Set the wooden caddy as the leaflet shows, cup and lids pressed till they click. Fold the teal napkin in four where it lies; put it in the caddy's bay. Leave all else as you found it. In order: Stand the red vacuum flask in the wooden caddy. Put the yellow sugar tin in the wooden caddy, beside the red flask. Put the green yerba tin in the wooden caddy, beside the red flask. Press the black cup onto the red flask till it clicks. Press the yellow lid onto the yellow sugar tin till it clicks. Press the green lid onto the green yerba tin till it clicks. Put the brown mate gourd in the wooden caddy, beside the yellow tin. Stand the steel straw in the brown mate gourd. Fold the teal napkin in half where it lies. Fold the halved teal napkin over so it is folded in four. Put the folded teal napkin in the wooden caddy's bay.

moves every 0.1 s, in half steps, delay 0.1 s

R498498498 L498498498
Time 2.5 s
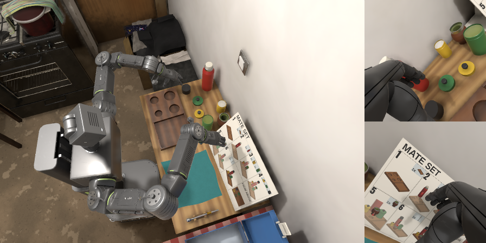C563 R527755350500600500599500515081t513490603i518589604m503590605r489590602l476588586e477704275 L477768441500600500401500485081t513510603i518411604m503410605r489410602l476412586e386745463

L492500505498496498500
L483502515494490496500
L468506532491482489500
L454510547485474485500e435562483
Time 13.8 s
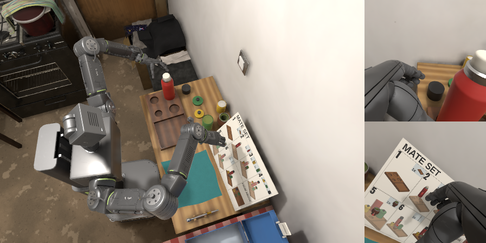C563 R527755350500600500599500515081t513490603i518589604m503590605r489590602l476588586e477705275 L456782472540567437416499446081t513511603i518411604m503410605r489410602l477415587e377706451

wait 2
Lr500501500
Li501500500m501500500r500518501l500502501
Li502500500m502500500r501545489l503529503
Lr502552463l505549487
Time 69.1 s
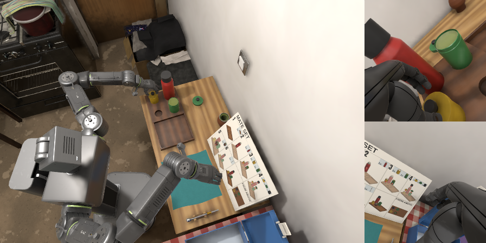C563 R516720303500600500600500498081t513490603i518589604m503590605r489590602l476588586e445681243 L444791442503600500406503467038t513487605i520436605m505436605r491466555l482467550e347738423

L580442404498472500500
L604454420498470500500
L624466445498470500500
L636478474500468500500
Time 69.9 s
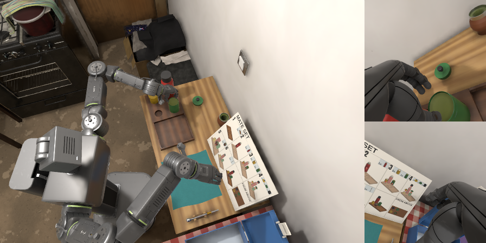C563 R516720303500600500600500498081t513490603i518589604m503590605r489590602l476588586e445681243 L477779426501600500421501438036t513485605i520436605m505436605r491466555l482467550e386735438

L614566561500464500500
L605578564500462500500
L597586564502462500500e621510471
L589586563502464498500e617514463
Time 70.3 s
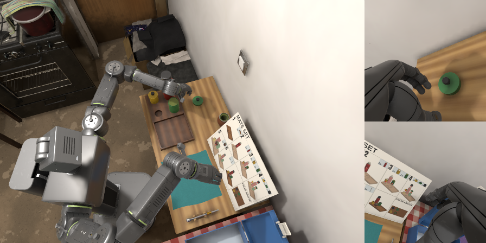C563 R516720303500600500600500498081t513490603i518589604m503590605r489590602l476588586e445681243 L497789435500600499435499424036t513485605i520436605m505436605r491466555l482467550e408735437

L576576556502468498500
L557560544502474498500
L536540531502482498500
hold
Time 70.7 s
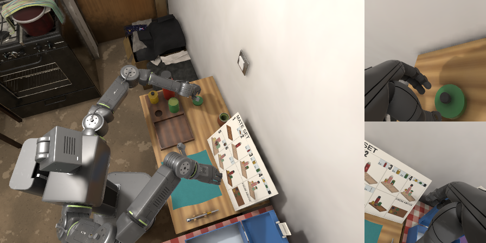C563 R516720303500600500600500498081t513490603i518589604m503590605r489590602l476588586e445681243 L510802444500600499450499413036t513485605i520436605m505436605r491466555l482467550e425737431

hold
hold
L498500502
L498500500500500500500
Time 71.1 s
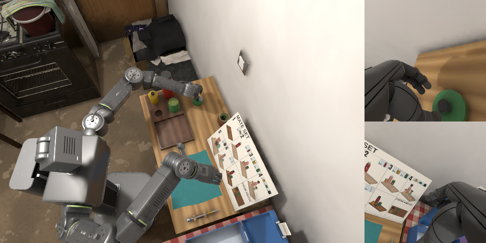C563 R516720303500600500600500498081t513490603i518589604m503590605r489590602l476588586e445681243 L513805447500600500454500411036t513485605i520436605m505436605r491466555l482467550e428738430

hold
hold
L498512498
L500528498
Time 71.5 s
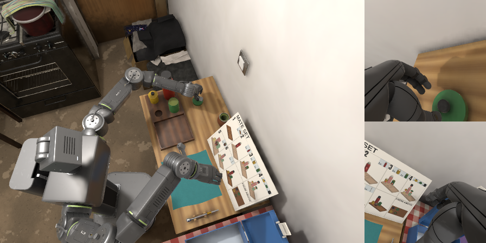C563 R516720303500600500600500498081t513490603i518589604m503590605r489590602l476588586e445681243 L513805447500600500454500411036t513485605i520436605m505436605r491466555l482467550e428739429

L500542496
L500546496t500497500i500503500m500502500
L498544498t500495500i500505500m500505500
L498536498t500495500i500505500
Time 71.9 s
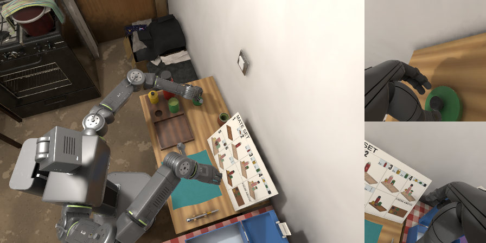C563 R516720303500600500600500498081t513490603i518589604m503590605r489590602l476588586e445681243 L513812447500600500454500411033t513484605i520438605m505437605r491466555l482467550e430741428

L498524498t500495500i500505500m500505500
Lt500495500i500505500m500505500
Lt500495500i500505500m500505500
Lt500495500i500506500m500505500
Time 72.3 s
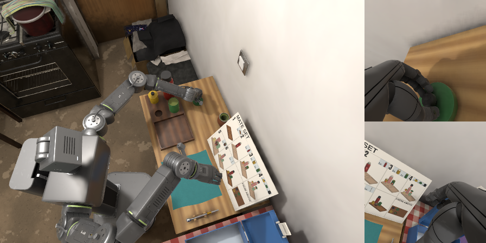C563 R516720303500600500600500498081t513490603i518589604m503590605r489590602l476588586e445681243 L513816447500600500454500411021t513477605i520444605m505444605r491466555l482467550e431743427

Lt500495500i500506500m500505500
Lt500498500i500501500m500501500
Lt501487496i499505498m500504498r500500499l500500499
Lt502476490i498510496m500509495r500500497l500500498
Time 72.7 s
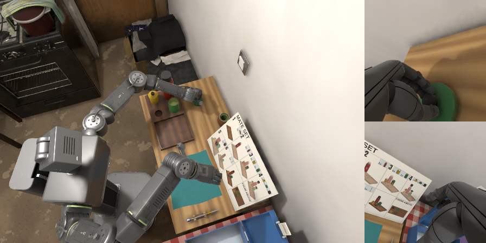C563 R516720303500600500600500498081t513490603i518589604m503590605r489590602l476588586e445681243 L513816447500600500454500411017t513476605i520448606m505446606r491466555l482467550e431743427

Lt503470486i497514494m499513493
L496494498t503475489i498512495m499512494l501500498
L496478498500504500500t502481493i498510496m500510496r500500498l501500498
L492454493500508500500t502482493r500500498
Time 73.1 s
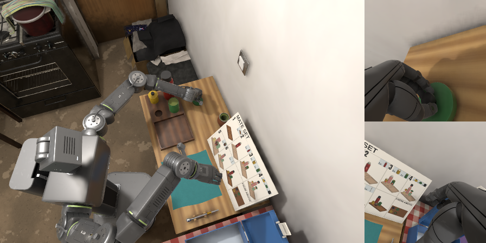C563 R516720303500600500600500498081t513490603i518589604m503590605r489590602l476588586e445681243 L513816447500600500454500411013t513473604i520448605m505446605r492466552l483467548e431743427

L485426487500518500500m500510496r500500498l500500498
L476404478500528500500r500500498l500500498
L466390473500538500500t502479492r500500498
L460386469500542500500t503477490i498511496m499512495r500499498l500499498
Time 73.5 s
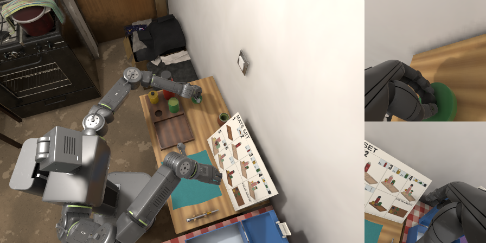C563 R516720303500600500600500498081t513490603i518589604m503590605r489590602l476588586e445681243 L511804445500600500445500417013t513473604i520448605m505446605r492466550l482467545e426739431

L451390464500544500500t503474488i498513495m499513494r500499498
L441398463500544500500t503473488m500514494
L427414462500546500500i497514495r500499499l500499499
L413434461500546500500
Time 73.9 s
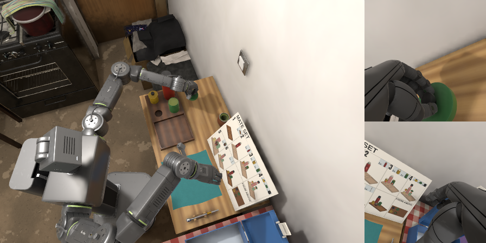C563 R516720303500600500600500498081t513490603i518589604m503590605r489590602l476588586e445681243 L503787439500600500426500432013t513473604i521449605m505446605r492465548l482466543e413735436

L401460462500546500500
Re502502502 L396484466500544500500e387510507
L398504470500542502500
L408516473498540502500
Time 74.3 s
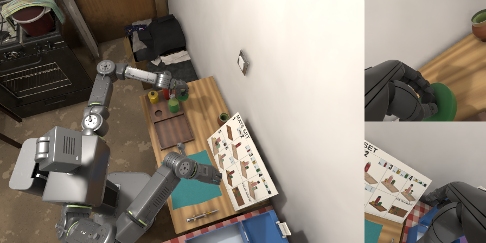C563 R516720303500600500600500498081t513490603i518589604m503590605r489590602l476588586e445681243 L488781434501600501412501452013t513473604i520448605m505446605r492464547l482465543e395734438

L425518478498532502500
L447514484498524500500
L467508489
L483504493t503477490i498512495m499513494r500499499
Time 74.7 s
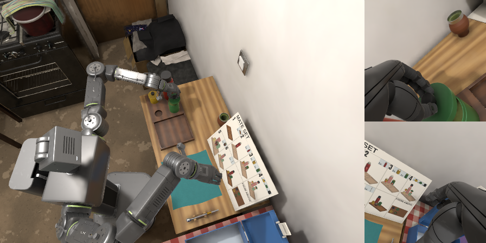C563 R516720303500600500600500498081t513490603i518589604m503590605r489590602l476588586e445681243 L477784430501600500405501468013t513473604i520448605m505446605r492464547l482465543e381736437

Lt502482493i499510496m499510495
hold
Li498509497m500510496
Lt502481493
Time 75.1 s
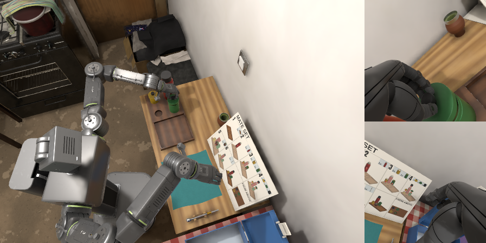C563 R516720303500600500600500498081t513490603i518589604m503590605r489590602l476588586e445681243 L476784430500600500405500470013t513473604i520449605m504447604r492464547l482465543e379737437

L498506498
L496520498498500500500
L496530498
L496532498
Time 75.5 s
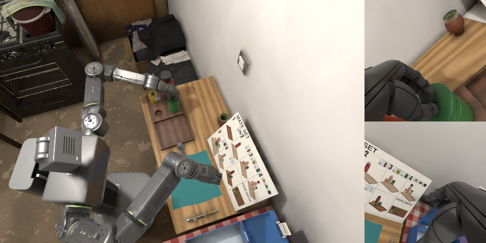C563 R516720303500600500600500498081t513490603i518589604m503590605r489590602l476588586e445681243 L476786430500600499405500470013t513473604i519448605m504446605r492464547l482465543e379736437

L498528498
L498526498
L498522498
L498524498t502480492i499510496
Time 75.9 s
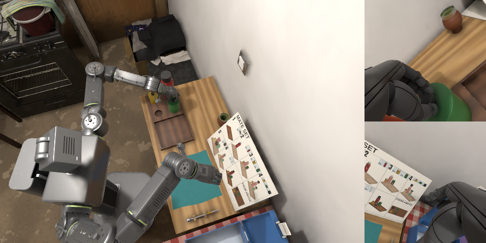C563 R516720302500600500600500498081t513490603i518589604m503590605r489590602l476588586e445681243 L476790430501600499405500470013t513473604i519448605m504447605r492464547l482465543e379736437

L498530500t502477491i499512496m500512495
L498536500t503474489i498513495m500513494
L498536500t503472487m500512495
Lt503474488
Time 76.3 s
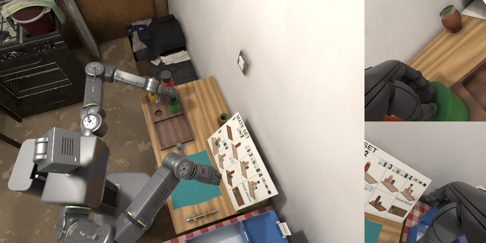C563 R516720302500600500600500498081t513490603i518589604m503590605r489590602l476588586e446681243 L476792429501600499405501470012t513472603i520449605m504446604r492464547l482465543e380736437

hold
hold
L498516502
L498502502500500502500
L500488502
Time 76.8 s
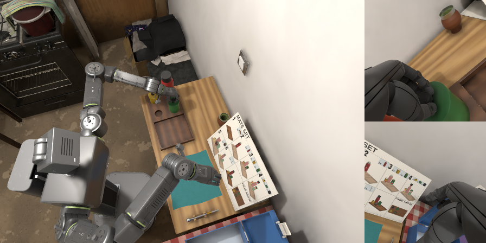C563 R516720302500600500600500498081t513490603i518589604m503590605r489590602l476588586e446681243 L476792429501600499405501470012t512472603i520449604m503447604r492464547l482465543e380736437

L498478502
L498476500
Lt503477491i498511496m501512495
Lt502482494i498509497m501510496
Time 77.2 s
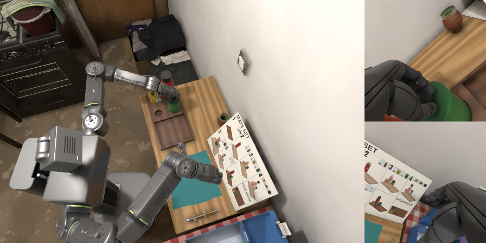C563 R517720303500600500600500498081t513490603i518589604m503590605r489590602l476588586e445681243 L476790430500600499405500470011t513472603i520449605m503446605r492464547l482465543e379736437

hold
hold
L500496500t502479491i498510496m501511495
L498500500t503475488i498513495m501513494
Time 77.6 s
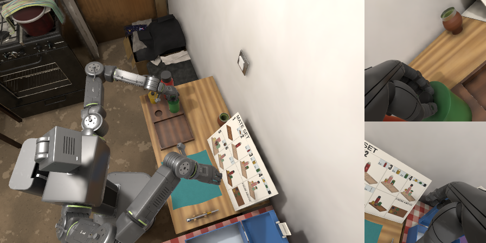C563 R516720303500600500600500498081t513490603i518589604m503590605r489590602l476588586e445681243 L476789430500600499405500470012t513472604i520449605m504446605r492464547l482465543e379736437

L498512498t503474488m500514494e500506500
L496518498t501486495i498507498m500507497
L498516498t500501500i499500500m499500500
L498506498t500501500i499499500m500499500
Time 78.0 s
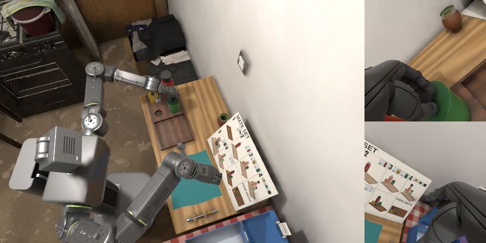C563 R516720303500600500600500498081t513490603i518589604m503590605r489590602l476588586e445681243 L476791430500600499405500470012t513472604i520449605m505446605r492464547l482465543e379736437

Lt500501500i500498500m500499500
Lt500502500i500498500m500498500
Lt500503500i500497500m500497500
Lt500511500i500490500m500491500r500501503l500500502
Lt500513500i499488500m501489500l500501503
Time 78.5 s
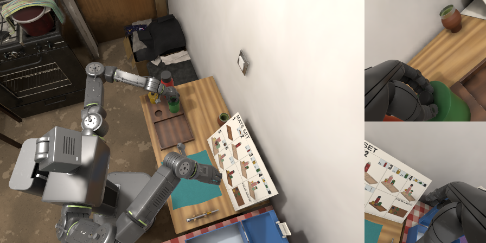C563 R516720303500600500600500498081t513490603i518589604m503590605r489590602l476588586e445681243 L476792430501600499405500470019t513475604i520445605m504443605r492464547l482465543e379737437

Lt500513500i499489500m501489500r500502506l500502505
Lt500509500i499493500m501492500r500500503
L500488496t500503501i500496500r499499503l500500503
L504470496t500497500i500499500m500498500r500501503l501500503
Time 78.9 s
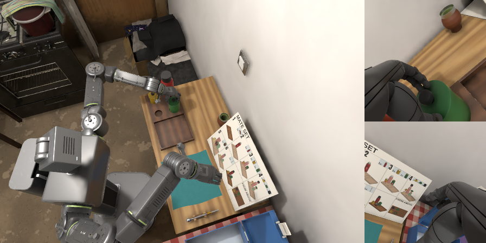C563 R516720303500600500600500498081t513490603i518589604m503590605r489590602l476588586e445681243 L476792430501600499405500470045t513489604i519433605m505431605r492465552l482467548e379737437

L525454488498494498500t500496500l501500501
L556450476496488496500t500498500m500502500r500501502l501500501
L585460464494482496500t500504500i500498500m500500501
L608474456492478495500t500505500
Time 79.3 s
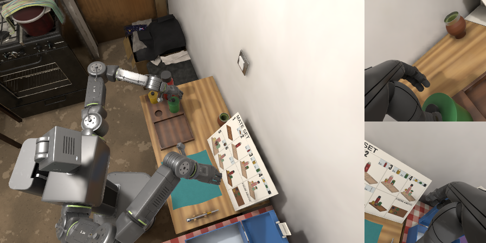C563 R516720303500600500600500498081t513490603i518589604m503590605r489590602l476588586e445681243 L481785428502600498406501466043t513487604i519432605m505431605r492466555l482467550e383736437

L620488453492474495500t500507500i500495500m500496500
L624498451492474495500t500506500
L624504451492474493500i500496500m500497500
L624510451492474493500t500505500i500495500m500495500e637492466
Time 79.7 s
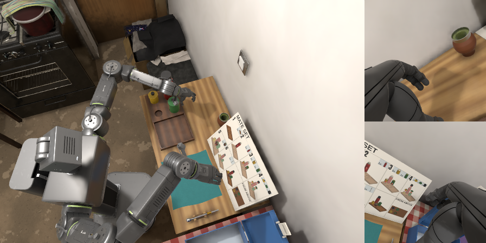C563 R516720303500600500600500498081t513490603i518589604m503590605r489590602l476588586e445681243 L500784421504600493411500454054t513494604i519427605m505427605r492466556l482467550e403735438

L626510451492474493500m500496500e634492454
L626512453492474493500t500506500i500495500m500494500e633494444
L626514455492474493500t500504500i500497500m500497500e627500435
L628514458492474493500t500503500i500497500m500497500e624506425
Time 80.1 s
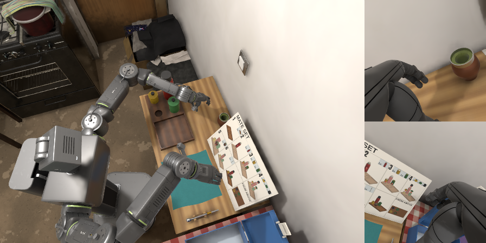C563 R516720303500600500600500498081t513490603i518589604m503590605r489590602l476588586e445680243 L521786414508599490419500442066t513500604i520421605m505421605r492466556l482467550e424733431

L623516459492474493500e617510415
L617516463492476493500e609512408
L599514467494480494500
L576510476496484494500
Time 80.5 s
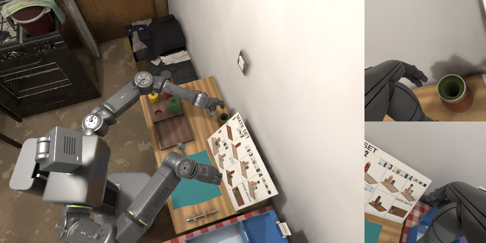C563 R516720303500600500600500498081t513490603i518589604m503590605r489590602l476588586e445681243 L541789408512598486428499431070t513502604i520419605m506419605r492466556l482467550e444734419

L549508484
L525504492500494496500
hold
hold
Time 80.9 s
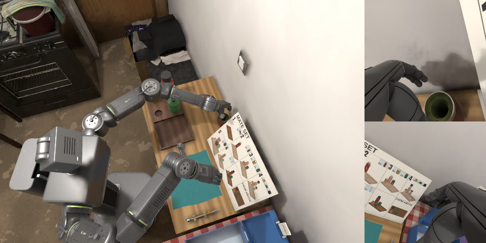C563 R516720303500600500600500498081t513490603i518589604m503590605r489590602l476588586e445680243 L550790406515598486432499427070t513502604i520419605m506419605r492466556l482467550e453736410

hold
hold
L500514498
L500530500500498500500
L500542500
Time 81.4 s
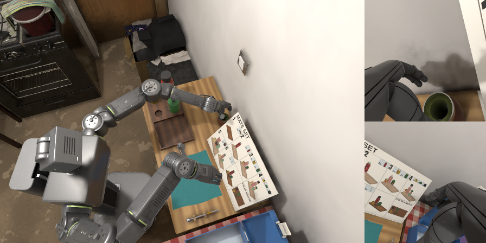C563 R516720303500600500600500498081t513490603i518589604m503590605r489590602l476588586e445680243 L550791406515598486432500427070t513502604i520419605m506419605r492466556l482467550e453736410

L500546500t500496500i500504500m500503500
L498542498t500494500i500506500m500505500
L498536498t500494500i500506500m500505500
L496524498t500494500i500506500m500505500
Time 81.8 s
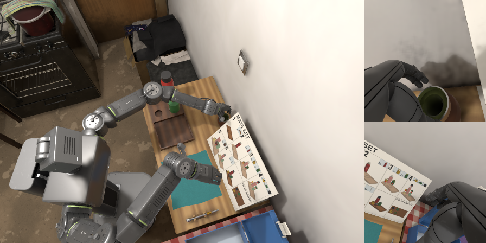C563 R516720303500600500600500498081t513490603i518589604m503590605r489590602l476588586e445680243 L551798406515598486433500426061t513497604i520424605m505423605r492466556l482467550e454740408

Lt500494500i500506500m500505500
Lt500495500i500506500m500505500
Lt499500500i500501500m500505500
Lt500495500i500502500m500502500
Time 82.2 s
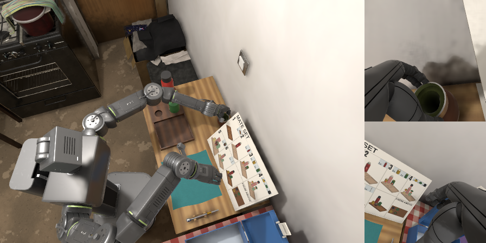C563 R516720303500600500600500498081t513490603i518589604m503590605r489590602l476588586e445680243 L551801406515598486433500426052t513493604i520429605m505428605r492466556l482467550e454741407

Lt501485499i500507500m500505499r500500498l500500498
Lt502476497i499511499m500509498
Lt502474496i499512499m500511498r500500497l500500498
Lt501474496i499514499m500513498l501500498
L496494498r500500498
L486480499500504500500r500500498l500500498
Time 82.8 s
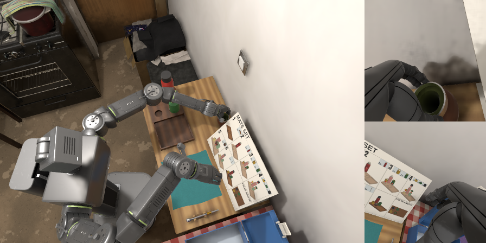C563 R516720303500600500600500498081t513490603i518589604m503590605r489590602l476588586e445680243 L551801406515598486433500426049t513491605i520430605m506429605r492466553l482467548e454742407

L468464498500508500500t502474495r500500498l500500498
L436450499500516500500
L404446499500526500500r500500498l500500498e417466588
L378446497500532500500e398464597
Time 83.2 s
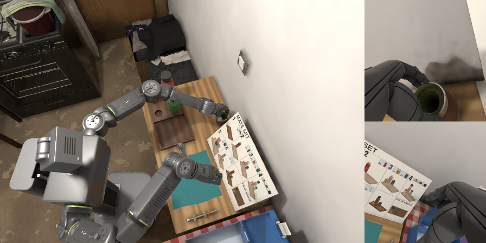C563 R517720303500600500600500498081t513490603i518589604m503590605r489590602l476588586e445680243 L547797406515598486430500429049t512491605i520430606m506429605r492466550l482467545e450739412

L364448496500536500500
L358452493498538500500t503474495r500499499l500499499
L358456491498542502500
L356460489498544502500
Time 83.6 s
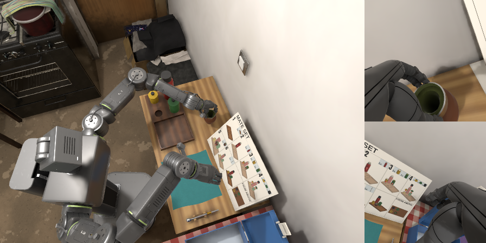C563 R516720303500600500600500498081t513490603i518589604m503590605r489590602l476588586e445681243 L527789405513598484418501443049t512491605i521430606m506429605r492466549l482467544e432734427

L356466489500544502500
L355470487500546502500i498514498r500499499l500499499
L355476487500548502500
L356482489500548502500
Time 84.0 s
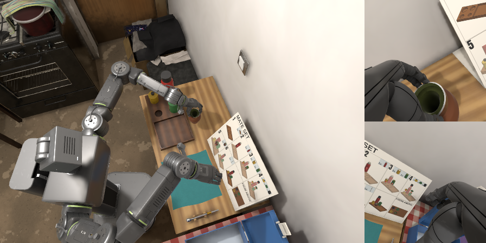C563 R516720303500600500600500498081t513490603i518589604m503590605r489590602l476588586e445681243 L504784404508598481407501464049t513491605i520430606m506429605r492465548l482466543e410734436

L358488491500550500500
L362494496498550500500e362512496
L366500500498550500500e365516488
L373508512498548502500
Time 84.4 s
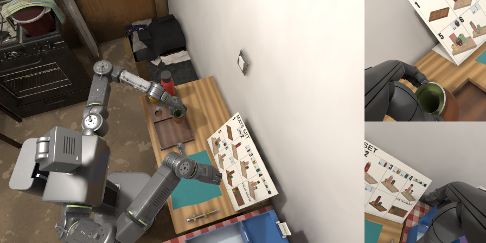C563 R516720303500600500600500498081t513490603i518589604m503590605r489590602l476588586e445681243 L482782402503598480401501490049t513491605i520430605m506429605r492465547l482465542e388735438

L380516525500548502500
L394524544500550502500
L411530561500550500500e424514474
L432532575498548500500e457518483
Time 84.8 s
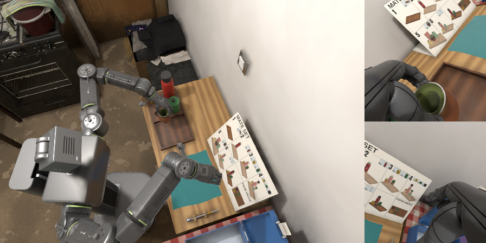C563 R516720303500600500600500498081t513490603i518589604m503590605r489590602l476588586e445681243 L462784405497598480401500516049t513491605i520430605m506429605r492465547l482465542e368737434

L452532581498544500500e481524491
L469526570500536500500e498518498
L480520553500526500500
L488510529
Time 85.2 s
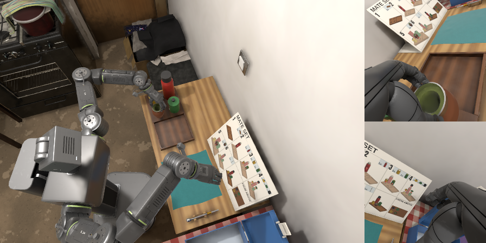C563 R516720303500600500600500498081t513490603i518589604m503590605r489590602l476588586e445681243 L453790417492598481408500540049t513491605i520430605m506429605r492465547l482465542e362741431

hold
hold
L498498500
hold
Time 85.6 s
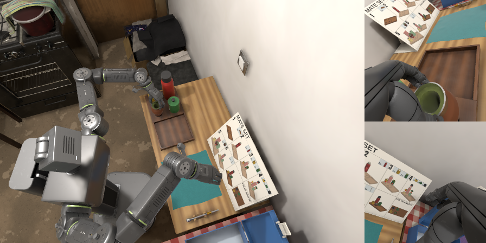C563 R516720303500600500600500498081t513490603i518589604m503590605r489590602l476588586e445680243 L451791421491598481411500546049t513491605i520430605m506429605r492465547l482465542e363741432

hold
hold
L496508500502502500500
L494518500
L496528500
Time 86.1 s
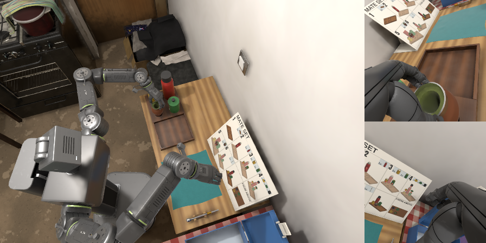C563 R516720303500600500600500498081t513490603i518589604m503590605r489590602l476588586e445680243 L451792421490598482411500546049t513491605i520430605m506429605r492465547l482465542e363741432

L496532500
L498532500
L498528500
L498518498
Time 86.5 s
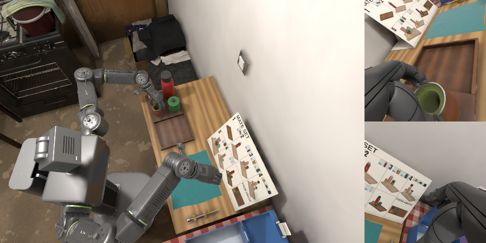C563 R516720303500600500600500498081t513490603i518589604m503590605r489590602l476588586e445680243 L451797422490598482411500546049t513491605i520430605m506429605r492465547l482465542e364741432

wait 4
Lt501487499i499507500m500506499
Lt499500500i500500501m500501500
Lt500501500i500499500m500499500
Lt500501500i500499500m500498500
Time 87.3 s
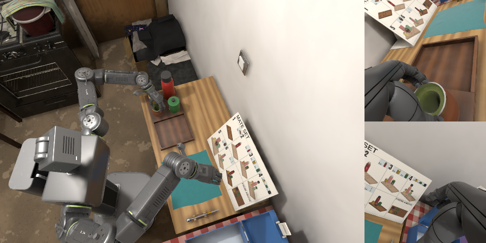C563 R516720303500600500600500498081t513490603i518589604m503590605r489590602l476588586e445680243 L451799422490598482411500546052t513493605i520429606m506428605r492465547l482465542e364741432

Lt500501500i500498500m500498500
Lt500502500i500497500m500497500
Lt500508500i500492500m500492500r500500502l500501503
Lt500508500r500501503
Lt499506500r500503504l501502505
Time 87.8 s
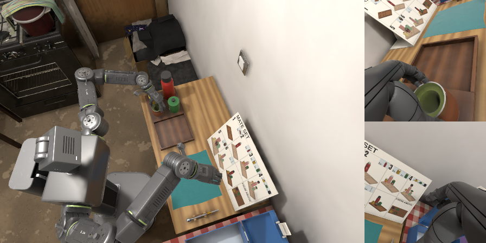C563 R516720303500600500600500498081t513490603i518589604m503590605r489590602l476588586e445680243 L451799422490598482411500546064t513499605i520422606m506422606r492465548l482466544e364741432

Lr500501505l500500503
L498488496l500500503
L501468492r500499503
L512452473500504498500i500498500l501501502
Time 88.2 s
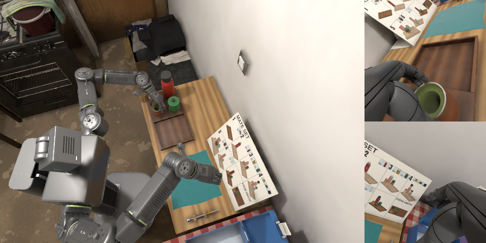C563 R516720303500600500600500498081t513490603i518589604m503590605r489590602l476588586e445680243 L451798422490598482411500546070t513503605i520420606m506419605r492466554l482466548e364741432

L530446442500508496500t500493501i499501500m500503500
L547452411498512494500t500499500i500500499m500502500
L558466390499514492500t500497500i500503500m500504500e561492521
L563480378497516492500t500499499i500504500m500504500e577494522
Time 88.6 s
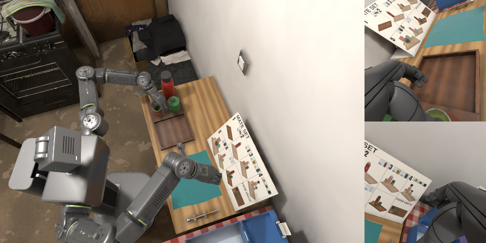C563 R516720303500600500600500498081t513490603i518589604m503590605r489590602l476588586e445680243 L457791413491598483414501550066t513500605i520420605m506421605r492466555l482467550e367740433

L566492375497518492500i500505500e593494521
L566498373497518492500t500497500m500504500
L564504370497518492500t500496500i500504500
L562508368497518490500t500493500i500502500m500503499
